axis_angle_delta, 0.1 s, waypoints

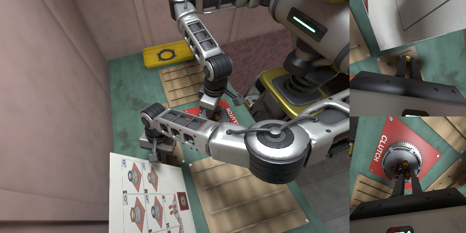R 331 5 92, 0 0 -100, 70 72 0, 18. L 557 102 31, 14 23 -96, 87 -50 0, 11. Base. Camera 505 312 599, -7 -54 -84, -96 26 -9

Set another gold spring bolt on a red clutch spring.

right position: 0.1 0.0 0.0; rotation: 0.00 0.00 1.00 15.9
left position: 0.0 0.0 0.0; rotation: 0.48 0.21 -0.85 0.9; gripper: 0.0
base: 0.0 0.0 0.0
